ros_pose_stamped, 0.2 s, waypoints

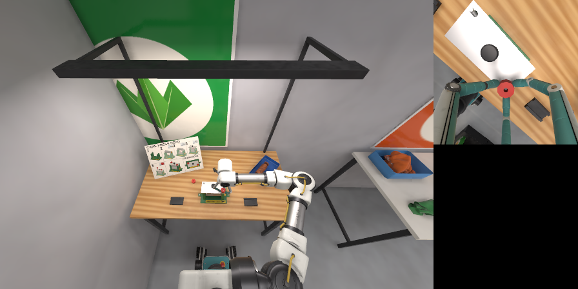R 472 -57 163, 0 0 -100, 24 -97 0, 29, tips 0 -20 198, 18 11 199, -18 12 198. Base. Camera 58 -8 1117, 66 -1 -75, -2 -100 0
pose: {position: {x: 0.4717, y: -0.0571, z: 0.1628}, orientation: {x: -0.993, y: -0.120, z: 0.000, w: 0.001}}
gripper: {position: 0.0290}
thumb: {thumb_x: 0.0000, thumb_y: -0.0205, thumb_z: 0.1985}
index: {index_x: 0.0179, index_y: 0.0114, index_z: 0.1988}
middle: {middle_x: -0.0176, middle_y: 0.0116, middle_z: 0.1984}
base: {forward: 0.0000, left: 0.0000, turn_left: 0.000}

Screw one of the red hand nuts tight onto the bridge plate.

pose: {position: {x: 0.4717, y: -0.0574, z: 0.1605}, orientation: {x: -0.996, y: -0.088, z: 0.000, w: 0.001}}
gripper: {position: 0.0368}
thumb: {thumb_x: 0.0000, thumb_y: -0.0254, thumb_z: 0.1986}
index: {index_x: 0.0220, index_y: 0.0141, index_z: 0.1990}
middle: {middle_x: -0.0222, middle_y: 0.0139, middle_z: 0.1985}
base: {forward: -0.0001, left: 0.0000, turn_left: 0.000}
